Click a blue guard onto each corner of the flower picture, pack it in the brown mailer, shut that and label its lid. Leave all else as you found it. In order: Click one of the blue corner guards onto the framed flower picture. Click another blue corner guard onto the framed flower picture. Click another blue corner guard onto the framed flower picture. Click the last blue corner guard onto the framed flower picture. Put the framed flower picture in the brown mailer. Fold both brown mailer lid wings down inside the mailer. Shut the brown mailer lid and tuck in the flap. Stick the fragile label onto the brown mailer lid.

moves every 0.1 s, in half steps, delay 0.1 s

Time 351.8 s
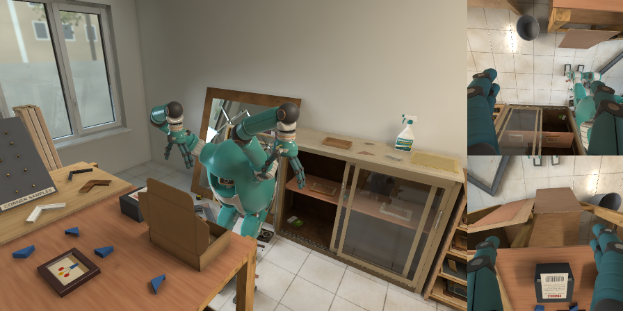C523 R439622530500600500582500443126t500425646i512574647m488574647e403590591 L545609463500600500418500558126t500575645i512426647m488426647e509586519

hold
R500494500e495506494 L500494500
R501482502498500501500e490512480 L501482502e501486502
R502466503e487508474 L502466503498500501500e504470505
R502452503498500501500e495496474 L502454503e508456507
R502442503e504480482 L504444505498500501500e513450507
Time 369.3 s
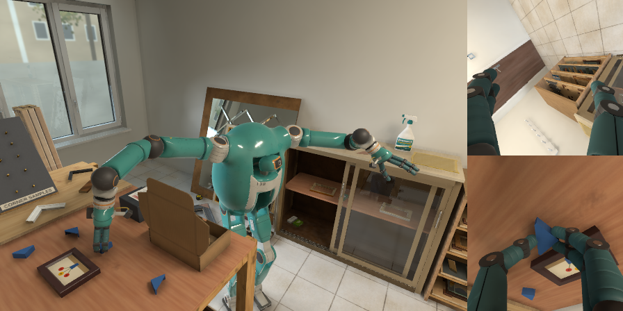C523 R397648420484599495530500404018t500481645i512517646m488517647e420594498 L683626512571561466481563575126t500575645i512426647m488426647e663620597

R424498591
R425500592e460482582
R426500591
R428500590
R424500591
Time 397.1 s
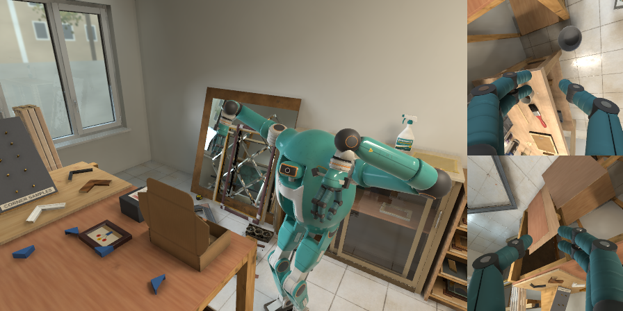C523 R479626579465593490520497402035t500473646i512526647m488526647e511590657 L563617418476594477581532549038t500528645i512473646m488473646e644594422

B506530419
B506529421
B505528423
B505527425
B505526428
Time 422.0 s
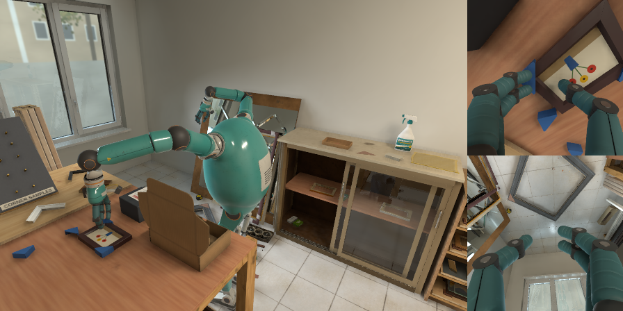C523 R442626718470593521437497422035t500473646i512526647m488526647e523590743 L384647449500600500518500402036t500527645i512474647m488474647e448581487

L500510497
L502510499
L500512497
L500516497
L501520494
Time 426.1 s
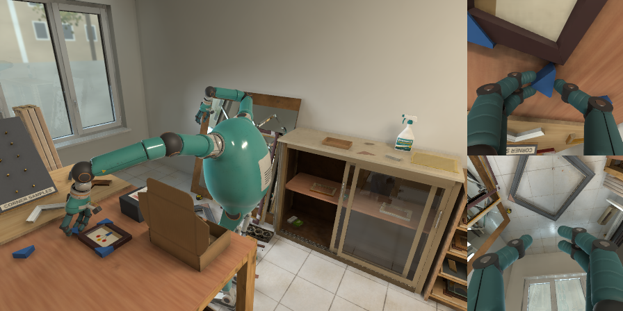C523 R442627719470593521437497422035t500473646i512526647m488526647e523590743 L361652443467594496478488403023t500520645i512480646m488481646e441588486

Lt500501500m500499500
Lt500499500i500499500m500501500
Lt500495498i500502499m500504498
Lt500490497i500505499m500508498
L499502498t500488496i500508498m500509497
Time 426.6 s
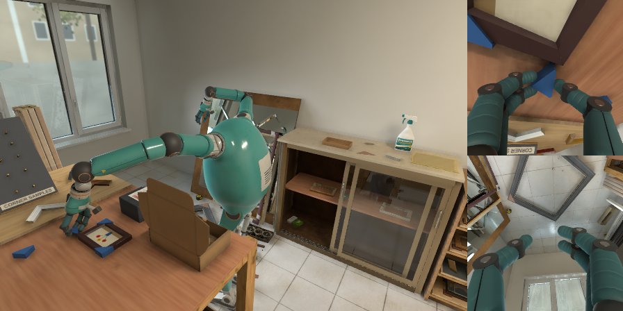C523 R442627718470593521437497422035t500473646i512526647m488526647e523590743 L361652443467594496478488403021t500519645i512481646m488482646e440588486

hold
Lm500509497
hold
hold
L499478498502494499500i500508498
L499456498503484498500
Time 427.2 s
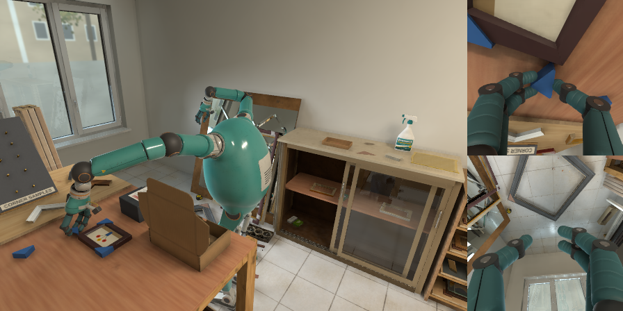C523 R442627718470593521437497422035t500473646i512526647m488526647e523590743 L360651442468595496479489403018t500518645i512482646m488483646e440588486

L499460496507460492500t500494498i500505499m500506499
L501480494509438488500
L502494496507428487500m500506498
L505500493506424488500
L508502494504424489500
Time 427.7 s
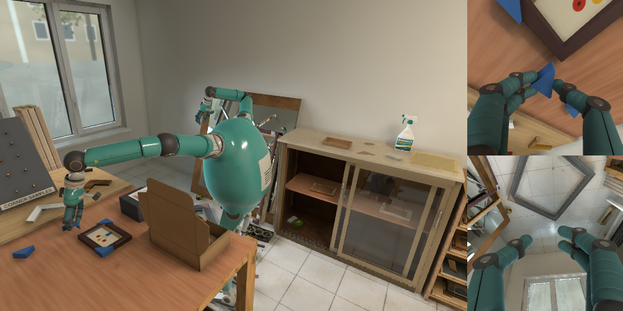C523 R442627718470593521437497422035t500473646i512526647m488526647e523590743 L361645441479597490525495403019t500518645i512481646m488482647e436589488

L512502496501424489500
L512502496498424491500
L512504496495424494500
L513502494492424496500
L515502496489424496500
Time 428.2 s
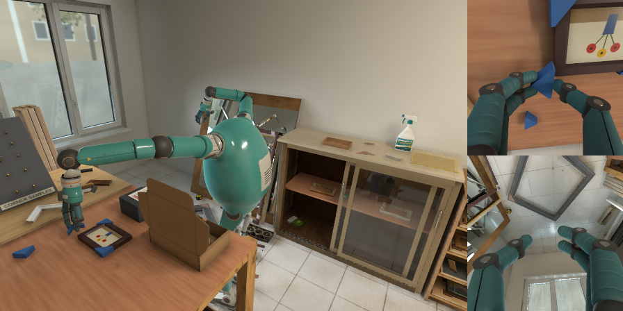C523 R442627718470593521437497422035t500473646i512526647m488526647e523590743 L365646440497598481581492442019t500518645i512482646m488482647e430592489

L515500496488424497500t500492497i500507498m500508498
L512498496486426498500t500493498i500506498m500507498
L509492495483426501500t500492497i500507498m500508498
L508490497482432499500t500493498i500506498m500507498
L503492498487456500500t500494498i500505498m500506498
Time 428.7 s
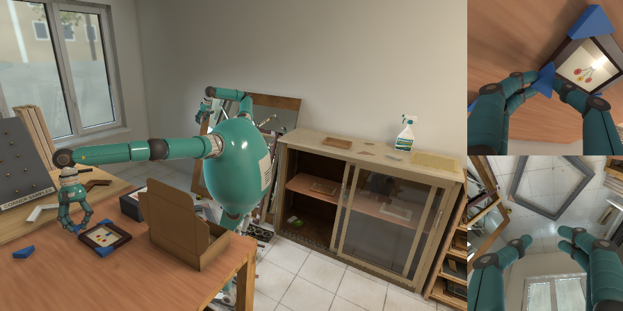C523 R442627718470593521437497422035t500473646i512526647m488526647e523590743 L369645438514595473599488509019t500518645i512482646m488483647e425595491

L500498500
hold
hold
hold
L499504498
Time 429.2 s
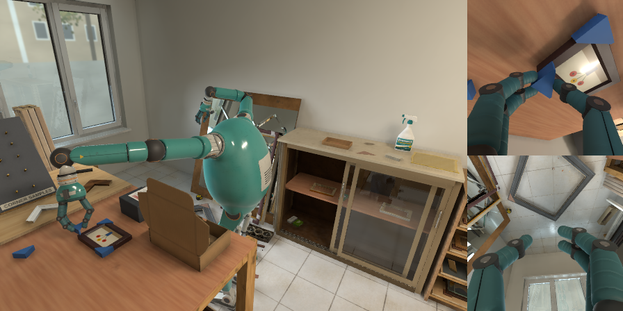C523 R442627718470593521437497422035t500473646i512526647m488526647e523590743 L369644438518594472597488522019t500518645i512482646m488483647e422597493

L499508498
L500512497
L499512496
L499510496500498500500
L499510498
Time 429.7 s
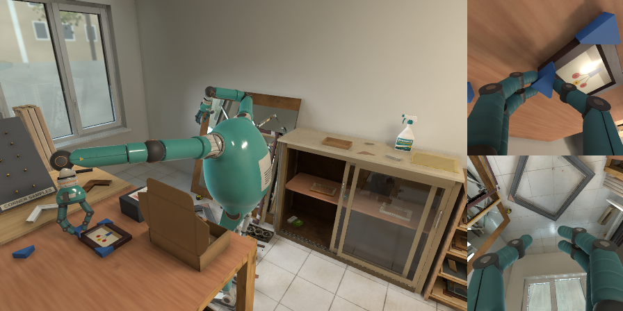C523 R442627718470593521437497422035t500473646i512526647m488526647e523590743 L369647437518594472597488522019t500518645i512482646m488483647e422598493

L499510498
L499512498
L499512498
L500510500
L500510500
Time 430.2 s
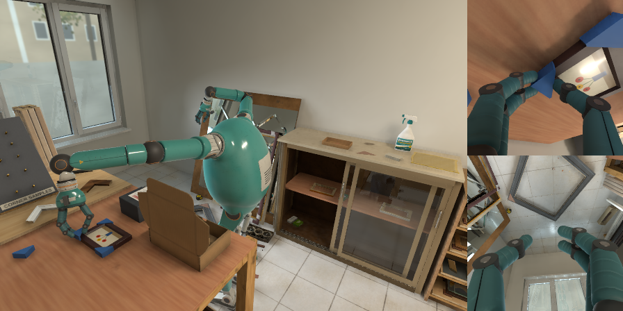C523 R442627718470593521437497422035t500473646i512526647m488526647e523590743 L368650437518594472597488522019t500518645i512482646m488483647e421599493

L500510500
L500500500t500492497i500507498m500508497
hold
hold
hold
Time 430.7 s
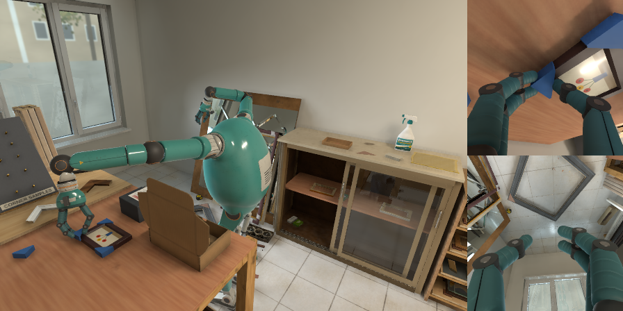C523 R442627718470593521437497422035t500473646i512526647m488526647e523590743 L368650437518594472597488522018t500518645i512482646m488483646e421599493

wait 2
L500496500t500494498i500505498m500506498
L500494500
L504496502
L510500503
L511500501
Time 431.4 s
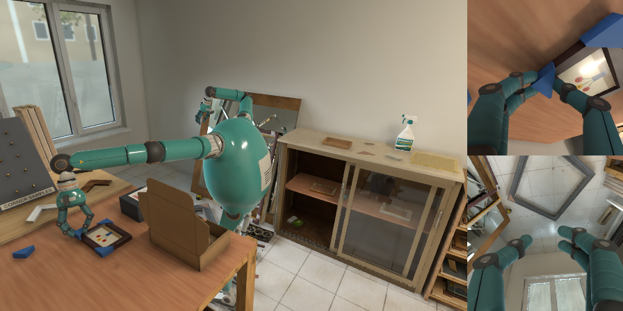C523 R442627718470593521437497422035t500473646i512526647m488526647e523590743 L369649437518594472597488522019t500518645i512482646m488483646e423598492

L511500501
L508504501
L503506500t500495499i500504499m500505499
Lt500498500i500501500m500502500
Lt500501500i500499500m500499500
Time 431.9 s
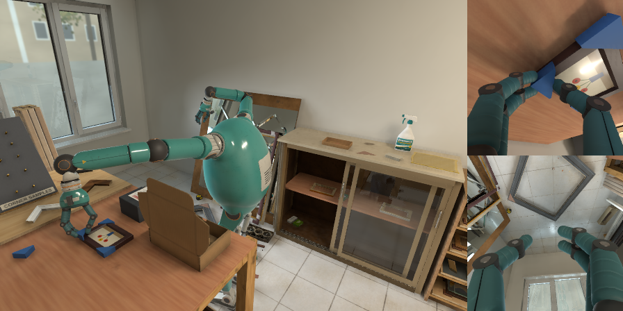C523 R442627718470593521437497422035t500473646i512526647m488526647e523590743 L371650437518594472597488522019t500518645i512482646m488482647e425596491

L500500500t500502500i500498500m500498500
Lt500503500i500496500m500497500
Lt500504500i500495500m500496500
Lt500506500i500494500m500493500
Li500496500
